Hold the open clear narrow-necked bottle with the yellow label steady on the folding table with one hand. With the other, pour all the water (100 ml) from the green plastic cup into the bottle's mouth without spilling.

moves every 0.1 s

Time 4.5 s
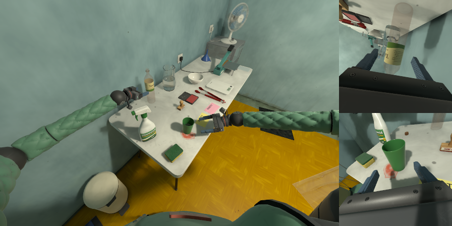C547 R549662373406534505505500600092e679573299 L452640435549535580415500552088e344619294

hold
hold
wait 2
R499498499
R498497498 L499498497
hold
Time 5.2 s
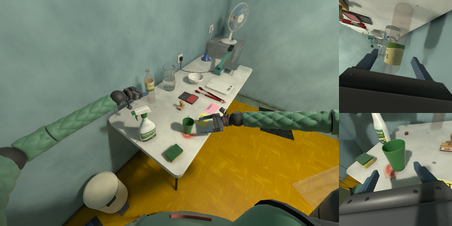C547 R548661373406534505505500600092e679573299 L452640435549535580415500552088e344619294

L499498498
hold
hold
R493500500 L502500505
R485502502e490506517 L506503512500499501500
R476505503e486509523 L511506520
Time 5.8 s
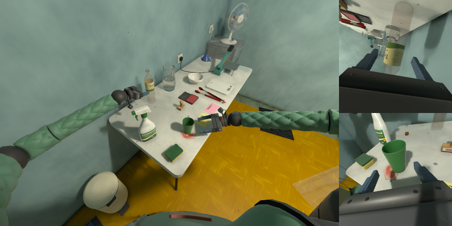C547 R545662374406534505505500600092e678574302 L454640438548536580414500552088e346620297

R471508503501500500500e484511525 L513508525
R467509502 L515508528
R468509502 L515509527
R472508501 L514508523500500500500
R477506500 L511506518
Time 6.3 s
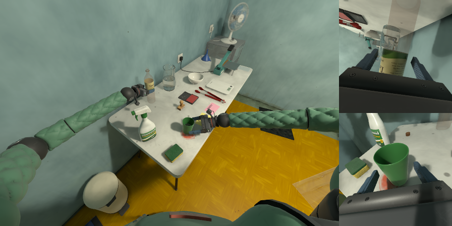C547 R530667375406534505505500600092e670580312 L461646451548536580414500552088e357621307

R483503500 L508504513e515495518
R487502499 L505503509e512495514
R493501499 L503500504
hold
hold
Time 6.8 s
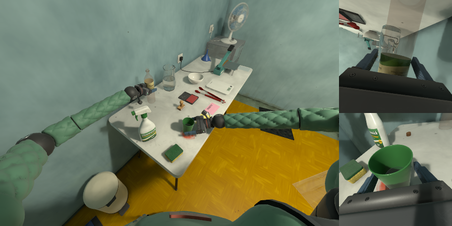C547 R525669375406534505505500600092e667583315 L464648456548536580414500552088e361621311

hold
R500498499500500500497 L499499499500500500497
R500499499 L498499499
L499499499500500499500
R499499499500500500497
